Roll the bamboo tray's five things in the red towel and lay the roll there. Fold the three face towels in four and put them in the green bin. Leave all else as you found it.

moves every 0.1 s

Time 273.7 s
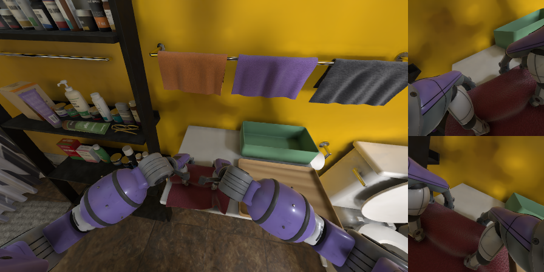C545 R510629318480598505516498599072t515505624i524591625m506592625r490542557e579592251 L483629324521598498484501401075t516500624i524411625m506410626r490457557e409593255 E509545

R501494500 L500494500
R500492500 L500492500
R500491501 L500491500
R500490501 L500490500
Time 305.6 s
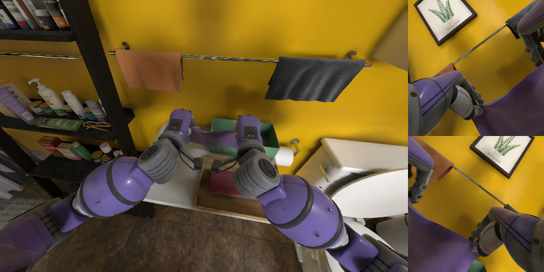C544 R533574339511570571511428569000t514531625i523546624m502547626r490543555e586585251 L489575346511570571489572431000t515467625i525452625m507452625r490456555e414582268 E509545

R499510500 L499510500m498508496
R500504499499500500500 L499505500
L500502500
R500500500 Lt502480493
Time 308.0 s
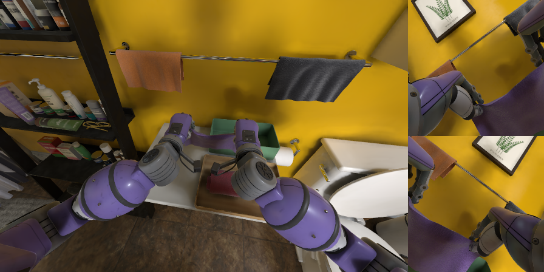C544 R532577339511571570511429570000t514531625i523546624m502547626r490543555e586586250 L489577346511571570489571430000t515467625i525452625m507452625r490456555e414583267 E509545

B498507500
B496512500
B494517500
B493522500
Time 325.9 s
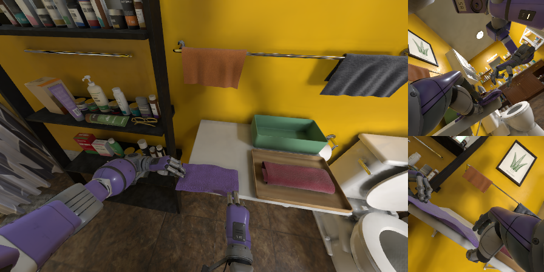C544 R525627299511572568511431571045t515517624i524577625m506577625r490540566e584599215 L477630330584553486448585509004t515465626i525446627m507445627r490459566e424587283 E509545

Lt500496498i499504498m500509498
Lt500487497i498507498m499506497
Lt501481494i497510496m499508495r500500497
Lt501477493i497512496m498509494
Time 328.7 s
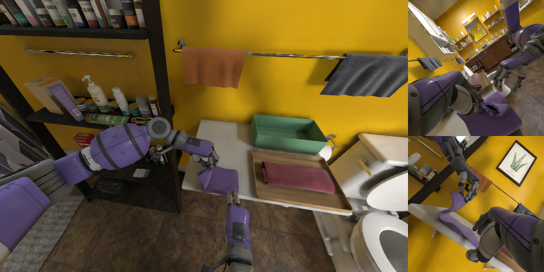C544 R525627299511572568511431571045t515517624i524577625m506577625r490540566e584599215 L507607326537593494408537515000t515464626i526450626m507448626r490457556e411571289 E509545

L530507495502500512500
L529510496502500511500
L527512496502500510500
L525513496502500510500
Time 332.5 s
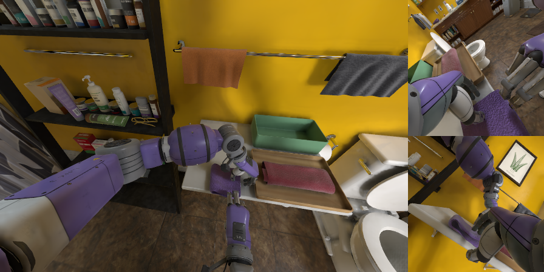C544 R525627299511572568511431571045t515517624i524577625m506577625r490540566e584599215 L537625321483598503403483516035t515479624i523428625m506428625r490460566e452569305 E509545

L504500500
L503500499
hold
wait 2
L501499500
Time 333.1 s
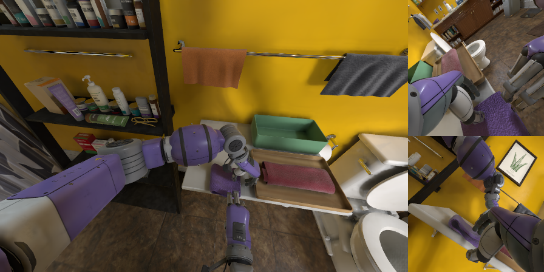C544 R525627299511572568511431571045t515517624i524577625m506577625r490540566e584599215 L538625321483598503403483516034t515478624i523428625m506428625r490460566e453569305 E509545

L501497500
L502493500e501493503
L501489500
L499484501499499499500
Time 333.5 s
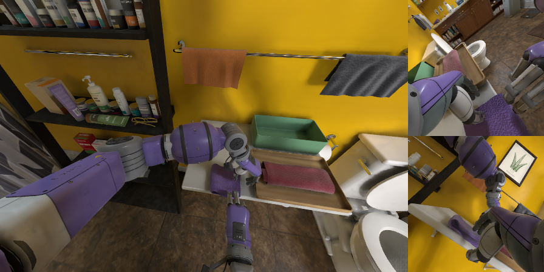C544 R525627299511572568511431571045t515517624i524577625m506577625r490540566e584599215 L539623321483598503403483516034t515478624i523428625m506428625r490460566e453567306 E509545

L496481502499497499500
L491477505500496498500
L486474506500495497500
L481472508499493496500
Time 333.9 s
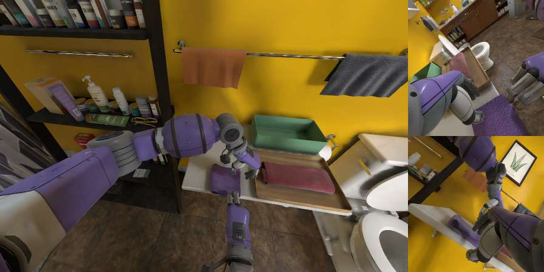C544 R525627299511572568511431571045t515517624i524577625m506577625r490540566e584599215 L535613322486599502402486511034t515478624i523428625m506428625r490460566e447564308 E509545

L478472510499492496500
L475475510500491496500
L474479510500490496500
L471483510500488495500
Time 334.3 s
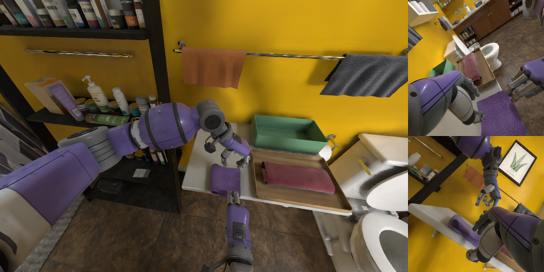C544 R525627299511572568511431571045t515517624i524577625m506577625r490540566e584599215 L526602326492600500400492498034t515478624i523428625m506428625r490460566e435561307 E509545

L470489510500486495500
L468494510500484496500
L468496510500484496500e465496486
L468498510501484496500
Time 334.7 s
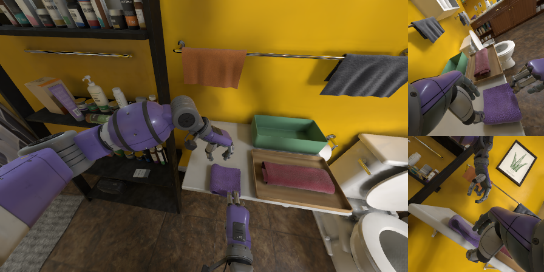C544 R525627299511572568511431571045t515517624i524577625m506577625r490540566e585599215 L514599330498600500402498478034t515478624i523428625m506428625r490460566e420561302 E509545

L467498510501483496500
L467498509501483496500
L468497509502484496500
L472499508502486497500
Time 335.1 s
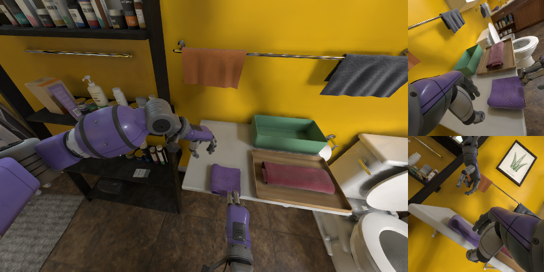C544 R525627299511572568511431571045t515517624i524577625m506577625r490540566e584599215 L499598335505600503412506453034t515478624i523428625m506429625r490460566e407559294 E509545

L478499506502489498500
L485499505501492499500
L490499503500495499500
hold
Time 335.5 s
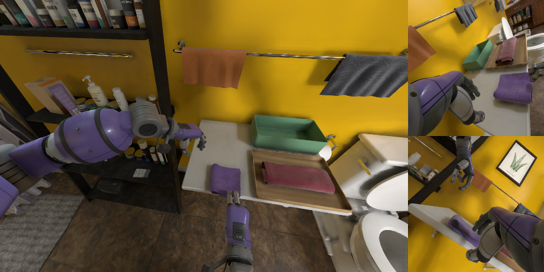C544 R525627299511572568511431571045t515517624i524577625m506577625r490540566e584599215 L492597337507600505419509442034t515478624i523428625m506429625r490460566e402558289 E509545

L499500500500499500500
hold
hold
R499500500501500500500 L499500501501499500500t500503500i500498500m500497500
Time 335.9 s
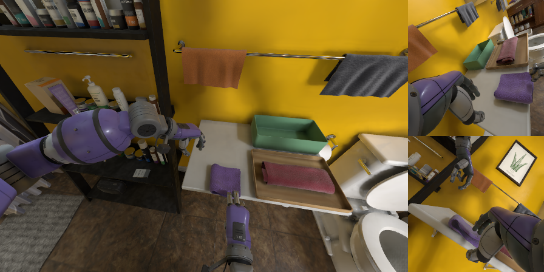C544 R525627299511572568511431571045t515517624i524577625m506577625r490540566e584599215 L492597337507600505419509441034t515478624i523428625m506429625r490460566e401558289 E509545

R499500501 L497500502501497499500t500505500i500496500m500495500
R498501503501500500500 L494499503502494498500
R497501504502500500500 L492498504502491497500
R496501505503500499500 L489498505503488496500i500499500
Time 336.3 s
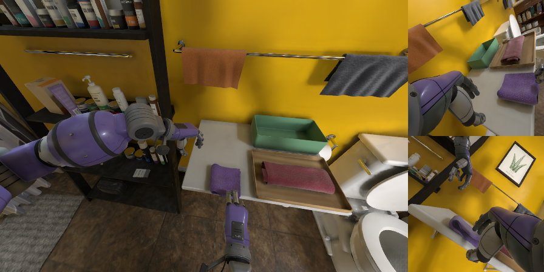C544 R524627300511571569511430570045t515517624i524577625m506577625r490540566e583599215 L490597338509599507423511437043t515482624i523424626m507424625r490460566e399559287 E509545

R496502506503500499500 L488498506504486496500
R496502506503500500500 L487497507505486496500
R496502506503500500500 L487498507505486496500
R495501507503500500500e495503508 L488498506505485496500
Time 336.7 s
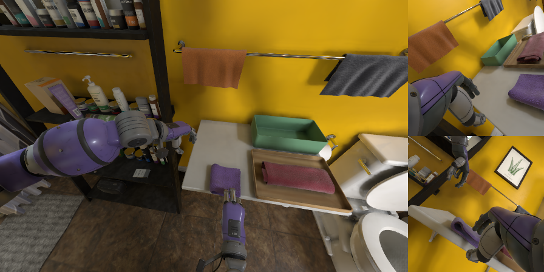C544 R522628303511568573511426567045t515517624i524577625m506577625r490540566e581601217 L485596342513598516440521423044t515483624i523424626m506424625r490460566e396560282 E509545

R496501507503500499500 L488498505505485497500
R497501507503500499500 L489498505506485497500e497504494
R498502506 L491498505506486497500
R499501506 L494498504507487497500
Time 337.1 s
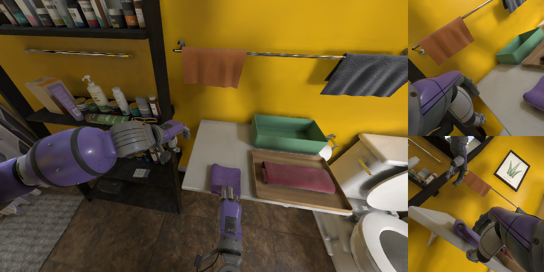C544 R521628306512565575510424564045t515517624i524577625m506577625r490540566e579602220 L480594344513595527459530414044t515483624i523424626m506424625r490460566e394561279 E509545

R500501506 L495498503508487497500
R501502505 L496498503508487497500
R501503504 L496498503508488498500
R501503503 L497498502508490499500
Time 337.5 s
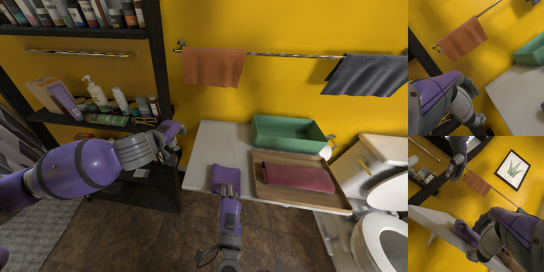C544 R521629308512565575510424564045t515517624i524577625m506577625r490540566e579602221 L478593346511591540477542412044t515483624i523424626m506424625r490460566e396567277 E509545

R500503502 L497499502507492499500
R500503501 L498499501505494499500
R500502500 L499500501
L500500500501499500500
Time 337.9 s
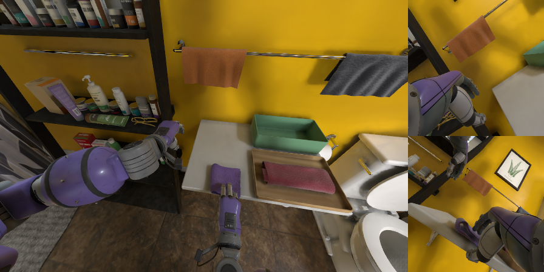C544 R521630308512565575510424564045t515517624i524577625m506577625r490540566e579602221 L477593347508588547486548414044t515483624i523424626m506424625r490460566e398571276 E509545

hold
hold
hold
Rt500506500i500495500m500495500
hold
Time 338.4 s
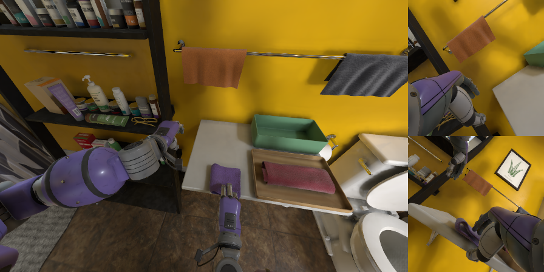C544 R521630308512565575510424564040t515520624i524574625m506574625r490540566e579602221 L477593347508587548486548414044t515483624i523424626m506424625r490460566e398571276 E509545

Rt500506500i500495500m500495500
Rt500504500i500495500m500495500
Rt500504500i500495500m500495500
Rt500504500i500494500m500495500
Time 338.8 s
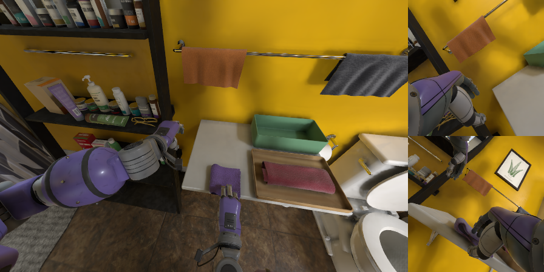C544 R521630308512565575510424564028t515525624i524568626m506568626r490540566e579602221 L477593347508587548486548414044t515483624i523424626m506424625r490460566e398571276 E509545

Rt500504500i500494500m500494500
Rt500504500i500494500m500494500
Rt500504500i500493500m500494500
R500501500t500504500i500493499m500494499
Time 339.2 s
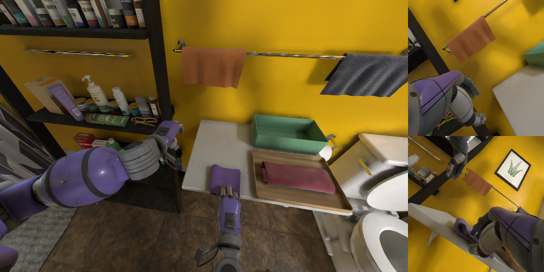C544 R521630308512565575510424564019t515529624i524564626m506564626r490540566e579602221 L477593347508587548486548414044t515483624i523424626m506424625r490460566e398571276 E509545

Rt500504500i500492499m500493499
Rt500505500i499492499m500493499
R500501500500500500500t500505500i499497499m500493499
Rt500506500m500497499
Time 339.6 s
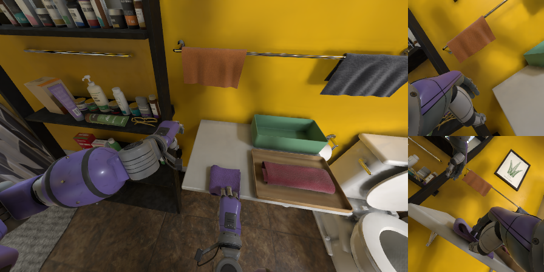C544 R521630309512564576510423563013t515533625i524561626m507560627r490540566e579602221 L477593347508587548486548414044t515483624i523424626m506424625r490460566e398571276 E509545

Rt500507499
Rt500508499
Rt500505499m500496498
Rt500509497i499493498m499492497r500500499
Rt501515494i498490497m499489495r500500497
Rt501519493i498488496m499487494
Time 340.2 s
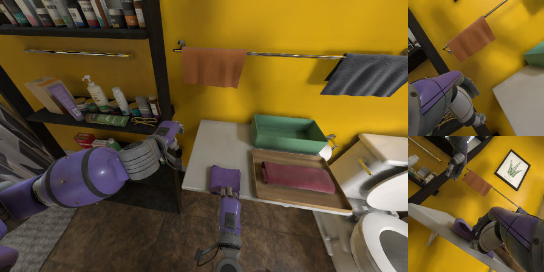C544 R521630309512564576510423563009t515538624i524561626m506561627r490540564e579602221 L477593347508587548486548414044t515483624i523424626m506424625r490460566e398571276 E509545

Rr500500497
R500501501r500500497
hold
R500501502r500500497
R500501502
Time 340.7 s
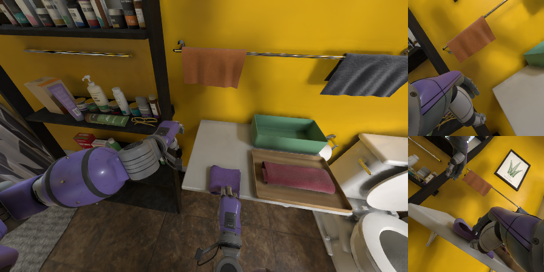C544 R521630309512564576510423563008t515538624i524561626m507560626r490540560e579602221 L477593347508587548486548414044t515483624i523424626m506424625r490460566e398571276 E509545

R500501503r500501497
hold
R501501502r500501498
R501501503r500501498
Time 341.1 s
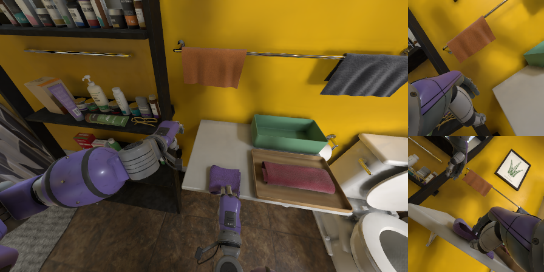C544 R521629309512564576510423564007t515538624i524561626m507560626r490541557e579602222 L477593347508587548486548414044t515483624i523424626m506424625r490460566e398571276 E509545

Rr500501499
R501501503r500501499
hold
Rr500501500
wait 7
R501500503
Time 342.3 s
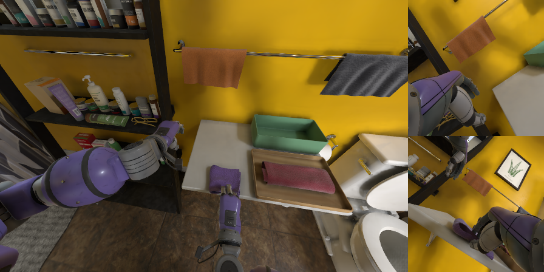C544 R521629310512565575510424564007t515538624i524561626m507560626r490543556e579602222 L477593347508587548486548414044t515483624i523424626m506424625r490460566e398571276 E509545

R501498503
R501495503499500500500t501515495i498490497m499490496
R501492504498500500500t501509497i499493498m499493497
R501487505497500501500t500507498r500499502
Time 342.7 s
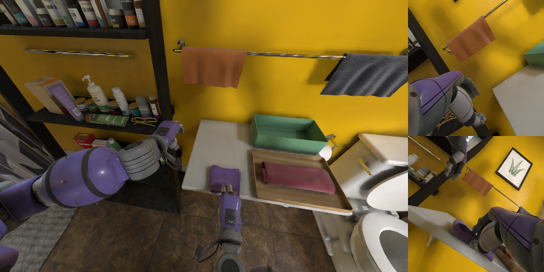C544 R522627310512566574510425565008t515537624i524561626m506559626r490543556e579602222 L477593347508587548486548414044t515483624i523424626m506424625r490460566e398571276 E509545

R501483506496500501500t501509497r500499503
R501480508495500501500t501510497m500493497e503497508
R502478511493500501500t501512496i499493498m500492497e502497512
R503476513492500501500t501513496i499492498e501499514
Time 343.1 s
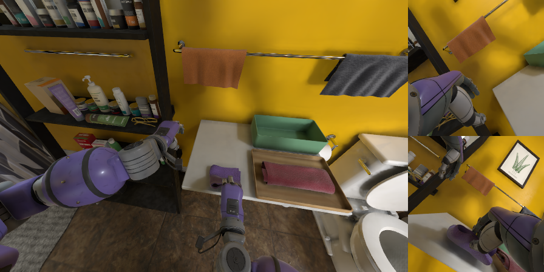C544 R522620314511572569512430571008t515537625i524560626m507559626r490542559e580601225 L477593347508587548486549414044t515483624i523424626m506424625r490460566e398571276 E509545

R503475515491500501500t501514495i499491497m499492496r500500499e499500517
R503474517490500501500t501515495i498491497m499491496e497499521
R504473520489500502500t501517494i498491497e496497526
R505473522489500502500t501518494i498491497m500490496r500500499e495496530
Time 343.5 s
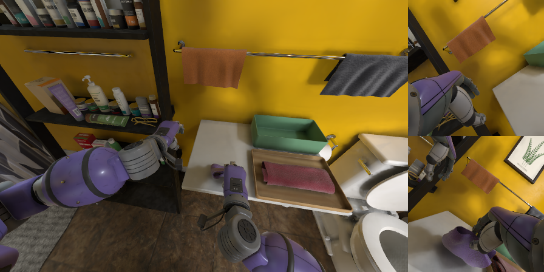C544 R524609321509581558513442580007t515536625i524559626m506558626r490542558e580601234 L477593347508587548486549414044t515483624i523424626m506424625r490460566e398571276 E509545

R506474523489500502500t502519493r500501498e494495533
R507474524489500502500e494493535
R507472525489500502500i498490497e493490538
R508472525490500501500e493488538
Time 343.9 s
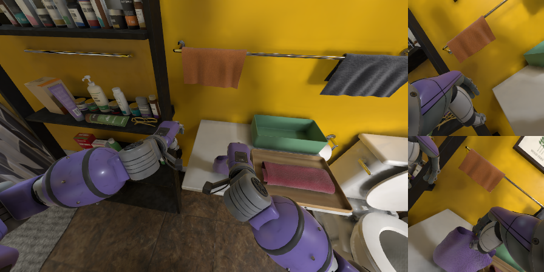C544 R526599330507590544514455588007t515536625i524559626m507557626r490543556e577598248 L477593347508587548486548414044t515483624i523424626m506424625r490460566e398571276 E509545

R509473525490500501500e493486537
R509473525490500502500e493483536
R510472525491500502500t501520493
R508476521493500501500m498491496
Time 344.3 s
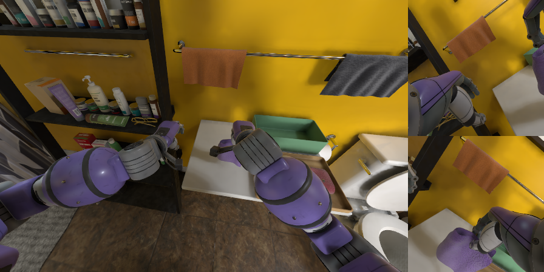C544 R530588340505595531515469594007t515536625i523558626m507557626r490543556e574591263 L477593347508587548486549414044t515483624i523424626m506424625r490460566e398571276 E509545

R507480517494500501500
R505486512495500501500
R504491508
R501496504499501500500
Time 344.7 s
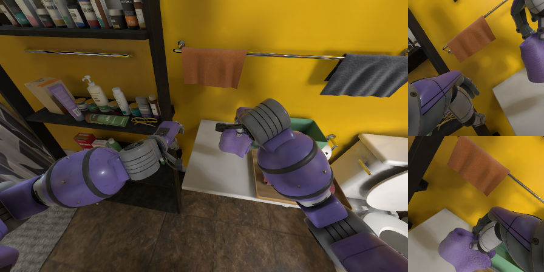C544 R532581345503597524515475596007t515536625i523558626m506557626r490543556e573586271 L477593347508587548486548414044t515483624i523424626m506424625r490460566e398571276 E509545

hold
R500500500500500500500
hold
hold
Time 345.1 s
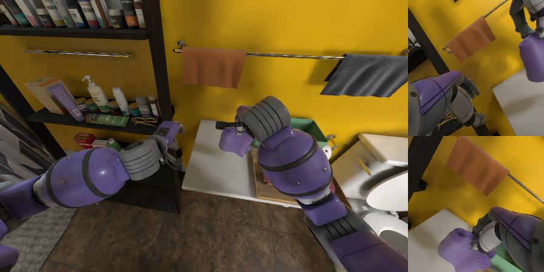C544 R532581346504597524516476596007t515536625i523558626m506556626r490543556e572586271 L477593347508587548486548414044t515483624i523424626m506424625r490460566e398571276 E509545

hold
hold
hold
hold
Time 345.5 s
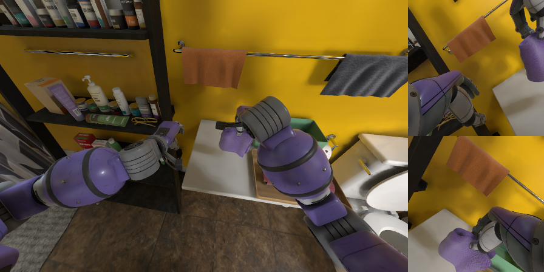C544 R532581346504597524516476596007t515536625i523558626m506556626r490543556e572586271 L477593347508587548486548414044t515483624i523424626m506424625r490460566e398571276 E509545

hold
hold
hold
hold
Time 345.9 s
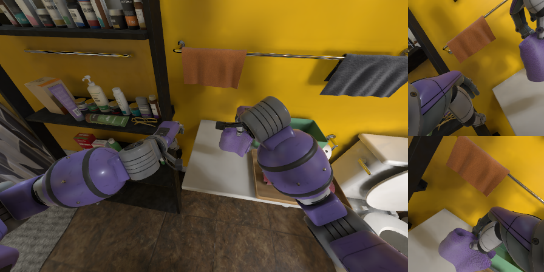C544 R532581346504597524516476596007t515536625i523558626m506556626r490543556e572586271 L477593347508587548486548414044t515483624i523424626m506424625r490460566e398571276 E509545

hold
hold
hold
hold
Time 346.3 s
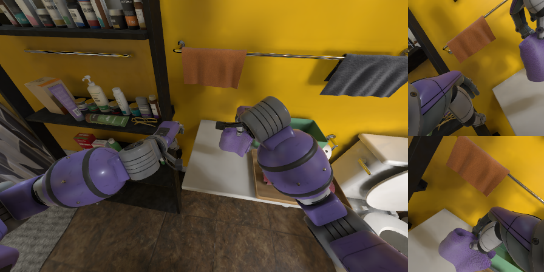C544 R532581346504597524516476596007t515536625i523558626m506556626r490543556e572586271 L477593347508587548486548414044t515483624i523424626m506424625r490460566e398571276 E509545

hold
hold
hold
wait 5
B501497500
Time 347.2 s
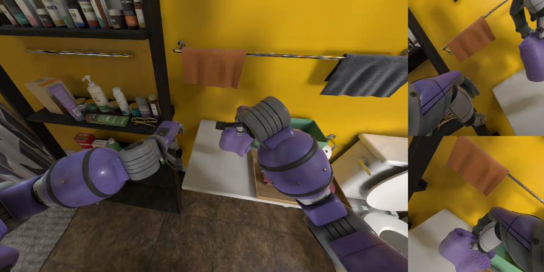C544 R532581346504597524516476596007t515536625i523558626m506556626r490543556e572586271 L477593347508587548486548414044t515483624i523424626m506424625r490460566e398571276 E509545

B503492500
B506486500
B508480500
B511475500
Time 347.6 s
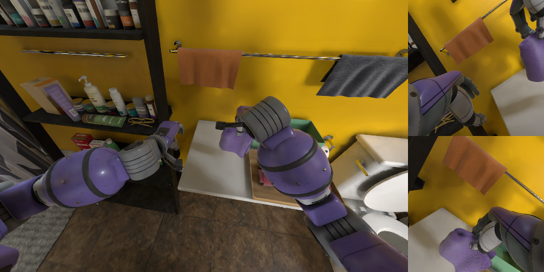C544 R534580340504597524515476596007t515536625i523558626m506556626r490543556e574585265 L478592340508587548486548414044t515483624i523424626m506424625r490460566e400570270 E509545

B512471500
B514468500
B515465500
B515463500
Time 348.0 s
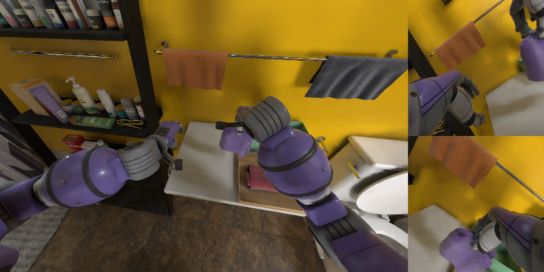C545 R533580343504597524515476596007t515536625i523558626m506556626r490543556e576585269 L477592344508587548486548414044t515483624i523424626m506424625r490460566e402570273 E509545

B515463500
L500500500 B515464500
B515465500
B514468500
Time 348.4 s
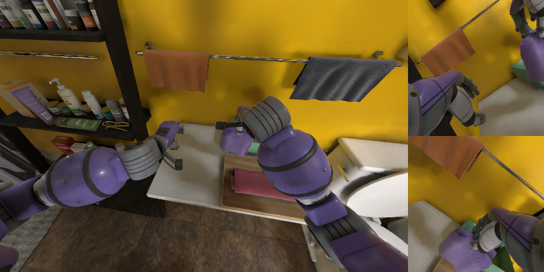C544 R531577344504597524516476596007t515536625i523558626m506556626r490543556e571582269 L476589345508587548486548414044t515483624i523424626m506424625r490460566e397567274 E509545

B512472500
B510476500
B507481500
B505487500
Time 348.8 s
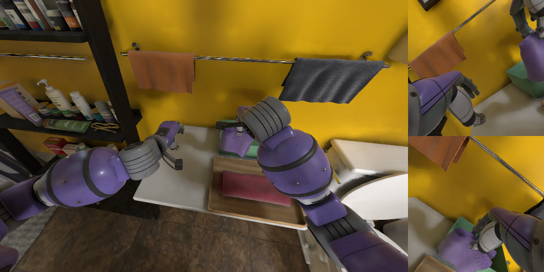C545 R531580339504597524515476596007t515536625i523558626m506556626r490543556e572585265 L476592340508587548486548414044t515483624i523424626m506424625r490460566e398570269 E509545

B503493500
hold
hold
hold
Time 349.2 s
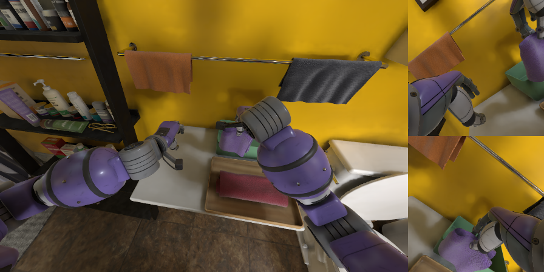C545 R532582339504597524515476596007t515536625i523558626m506556626r490543556e572587265 L476594341508587548486548414044t515483624i523424626m506424625r490460566e398572270 E509545

hold
hold
hold
hold
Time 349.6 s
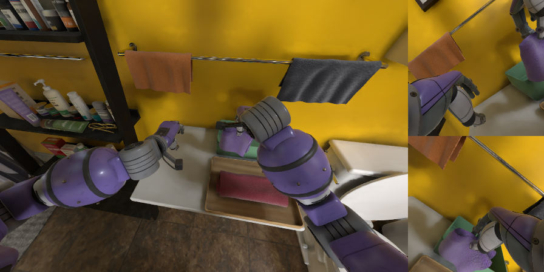C545 R532582340504597524515476596007t515536625i523558626m506556626r490543556e572587265 L476594341508587548486548414044t515483624i523424626m506424625r490460566e398572270 E509545

hold
hold
hold
hold
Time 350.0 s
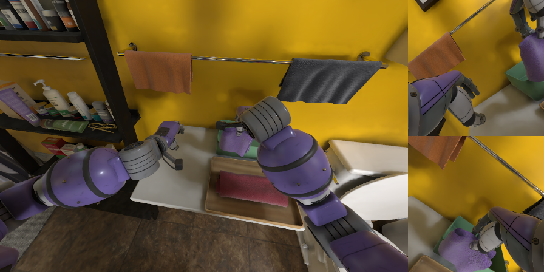C545 R532582340504597524515476596007t515536625i523558626m506556626r490543556e572587265 L476594341508587548486548414044t515483624i523424626m506424625r490460566e398572270 E509545

hold
hold
hold
hold
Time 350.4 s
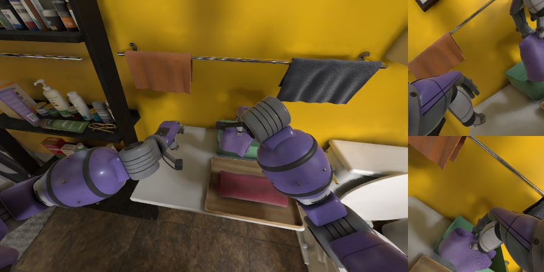C545 R532582340504597524515476596007t515536625i523558626m506556626r490543556e572587265 L476594341508587548486548414044t515483624i523424626m506424625r490460566e398572270 E509545

hold
R501499502499500500500
R501497504
R502494507498500500500
